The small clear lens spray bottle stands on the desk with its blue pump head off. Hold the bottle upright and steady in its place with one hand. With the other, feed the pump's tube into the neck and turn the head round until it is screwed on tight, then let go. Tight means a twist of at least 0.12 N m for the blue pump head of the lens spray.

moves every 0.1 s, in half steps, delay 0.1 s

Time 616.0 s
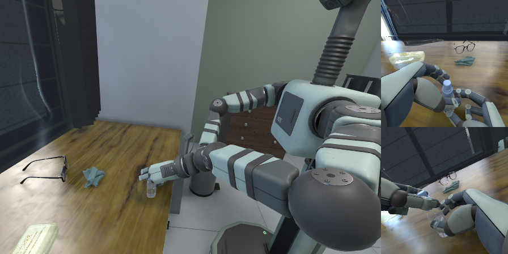C523 R482601366454524414412500547021t513521605i520556606m505555605r491536547e541553451 L482592366465573558585499552042t513488604i520433605m505434605r491466555e547535291

L501498504470480479500e433460601
L501500504469480477500e440448608
R503504503 L501500504469480475500e451442609
L501500504471480474500e466440603
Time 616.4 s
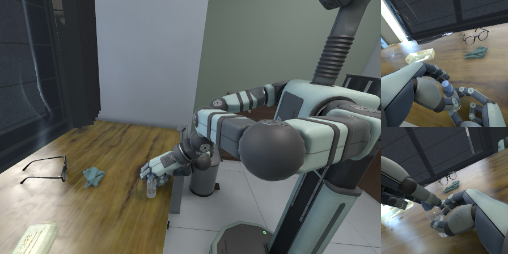C523 R482601366454524414412500547021t513521605i520556606m505555605r491536547e541553451 L482592366470588537578500563042t513488604i520433605m505434605r491466555e534526310

R502504501 L501500504473480474500e477436607
L499500504475480473500e487444604
L499500504475482473500e494458600
L499502504477482475500e500474591
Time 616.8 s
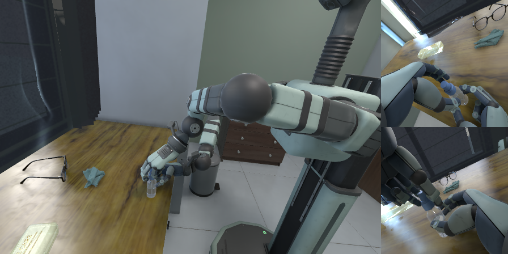C523 R482601366455524414412500547021t514521605i520556606m505555605r491536547e541553451 L482592366482597517569500572042t513488604i520433605m505434605r491466555e528513331

Rt501530488 L499502502483486480500
L500502502488490484500
L502502500494494491500
hold
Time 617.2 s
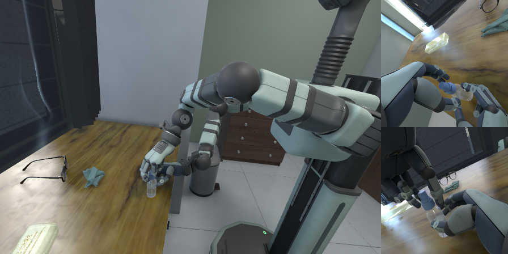C523 R482601366455524414412500547021t513521605i520556606m505555605r491536547e541553451 L481593366498600501560500580042t513488604i520433605m505434605r491466555e528510346

hold
hold
hold
hold
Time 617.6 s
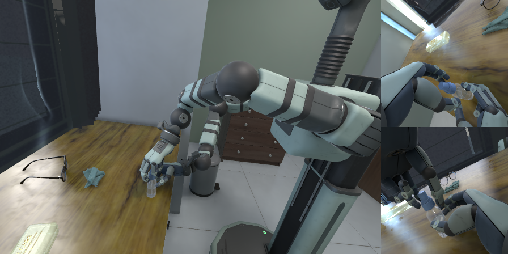C523 R482601366455524414412500547021t513521605i520556606m505555605r491536547e541553451 L481593366500600500559500581042t513488604i520433605m505434605r491466555e528510348

L502500500
hold
hold
R502500501t500516496i499491498m500493498 L502500500
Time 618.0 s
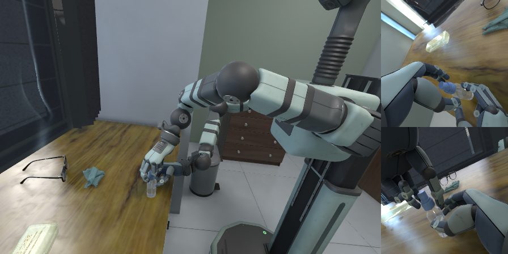C523 R482601366455524414412500547021t513521605i520556606m505555605r491536547e541553451 L481593366500600500559500581042t513488604i520433605m505434605r491466555e528510348

R502498501t501500500i500499500m500499500
Rt500499500i500501500m500501500
hold
R501498496t500501500i500501500m500501500
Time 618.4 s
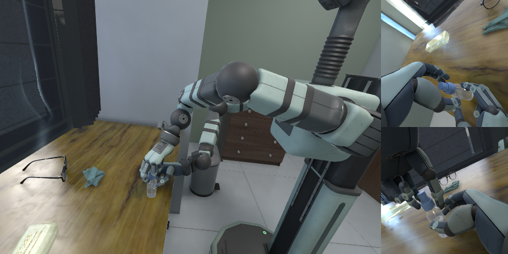C523 R482601366455524414412500547025t514518605i520557606m505556606r491536547e541553451 L481593366500600500559500581042t513488604i520433605m505434605r491466555e528510348

R498500492t500500499i500501500m500501500
Rt500497499i500505499m500505499
Rt499494499i500507499m500509499r500499504
Rt499495500i500505500m500507500r500498505
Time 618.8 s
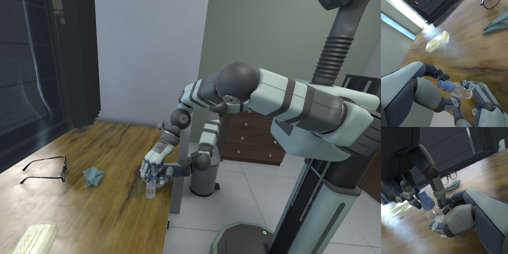C523 R482602365455524414412500547027t514518605i520559606m505557606r491536547e541554450 L481593366500600500559500581042t513488604i520433605m505434605r491466555e528510348

Rt499498500r500498506
Rt499499500i500502500m500502500r500499504 L502498500t500498500i500502500m500502500e501496506
R501496496r500500503 L499500494i500501500m500501500e503492503
R499496494r500500502 L495502489t500490499i500505499m500504499r500500499e501496504
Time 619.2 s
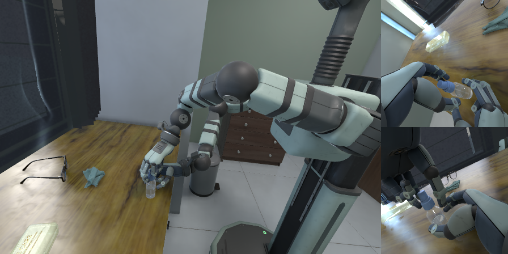C523 R482602365455524414412500547039t513513604i520565606m505565605r491534553e541554450 L481593366500600500559500581041t513488604i520434605m505434605r491466555e529509348

R499498494 Lt500499500i500502500m500501500r500500501
Lt500496500i500503500m500502500r500500501
L502498500t501486497i499508499m500508499r500500499
Lt500498500i500501500m500501500r501500500
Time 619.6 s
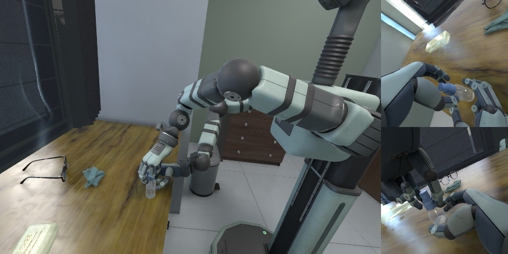C523 R481601364455524414412500547040t512513604i520566605m505566605r491534555e541554449 L480593364500600500559500581034t513483604i520437605m505436605r491466556e529508348

Lt500504500i500498500
Lr500500501
Lt500505501
Rt500501500i500499500 Lt500500501i500501500m500500501
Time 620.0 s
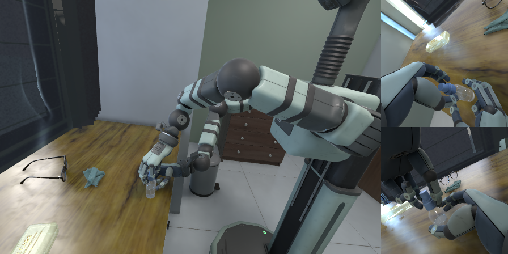C523 R481601364455524414412500547040t512513604i520566605m505566605r491534555e541554449 L480593364500600500559500581031t513482604i520438605m505438605r492466555e529508348

Rt500505500i500496500m500496500 Lt500496500i500504500m500504500
Rt500508500i500492500m500492500 Lt500492500i500508500m500508500
Rt500511500i500490500m500490500 Lt500495500i500510500m500510500e502496508
Rt500501500i500499500m501500500 Lt500496500i500504500m500505500
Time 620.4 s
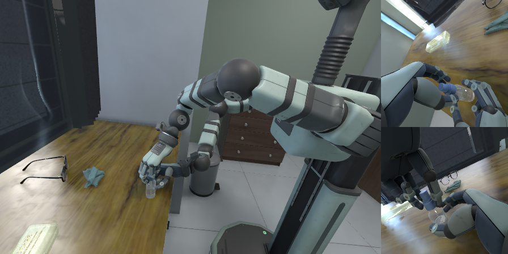C523 R481601364455524414412500547036t512515604i520564605m505564605r491534555e541554449 L480593364500600500559500581028t513481604i520440605m505440605r492466556e529508348

Rt501505499i499498499m500499499r500500499 Lt500496500i500505500m500505500
Rt501513497i499495498m500496498r500500497 Lt500496499i500502499m500502499
Rt502517495i499492498m500492497 Lt501489497i499505499m500505498r500500498
Rm500493498 Lt501483494i499508497m500507496
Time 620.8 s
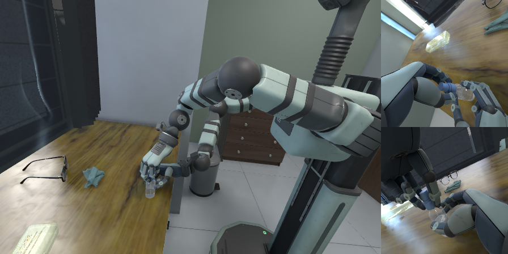C523 R481601364455524414412500547027t513520604i520559605m505559605r491534554e541554449 L480593364500600500559500581017t513477605i520447605m505447606r492466556e529507348

Rt501516496i499491498m500492498r500500498 Lt501483494r500500497
Rr500500498 Lt501483494i498510497m500509497
Rr500500498 Li498510497r500500498
Rr500500498 Lr500500498
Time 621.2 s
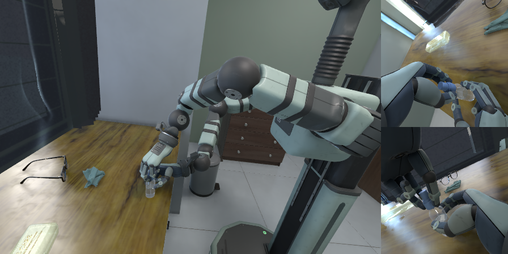C523 R481601364455524414412500547025t513521604i520559605m506559604r491534551e541554449 L480593364500600500559500581015t513475604i520447605m505448605r492466553e529507348

Lr500500498
Rr500501498 L502498501500502500500e501496506
L502498501500520500500r500500498e508474498
R504502501 L502498501500544500500
